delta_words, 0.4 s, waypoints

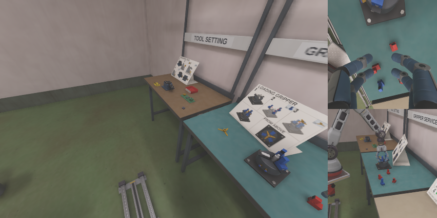R 585 453 111, 6 100 1, 97 -7 24, 38, tips 18 -27 147, 18 27 147, -18 27 146, -18 -27 146. Base. Camera 609, 0 60 80, 100 0 0

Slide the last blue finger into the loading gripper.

R right 30 down 19 near 105 tipnear 9 ccw 16 tipright 4 open 1t500500500i500500500m500500500r500500500 B500500500
